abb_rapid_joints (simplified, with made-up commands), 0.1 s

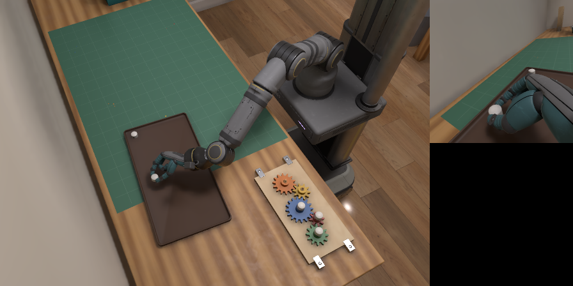R joints -20 55 3 69 95 -47 -2, 711 114 47, 80 15 -58, 19 -98 1, 8, tips 13 25 104, 13 53 105, 5 37 54. Torso joints 446. Base. Camera 784 670 1010, -24 -50 -83, -89 45 -1
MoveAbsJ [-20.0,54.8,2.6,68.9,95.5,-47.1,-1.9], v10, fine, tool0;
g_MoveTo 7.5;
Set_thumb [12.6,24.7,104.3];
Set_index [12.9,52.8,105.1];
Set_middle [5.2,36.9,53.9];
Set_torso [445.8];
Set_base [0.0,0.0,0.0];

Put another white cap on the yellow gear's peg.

MoveAbsJ [-23.7,42.3,4.0,83.6,94.8,-49.5,1.2], v600, fine, tool0;
g_MoveTo 0.0;
Set_thumb [13.1,31.6,102.9];
Set_index [14.0,44.9,102.9];
Set_middle [5.2,37.9,52.3];
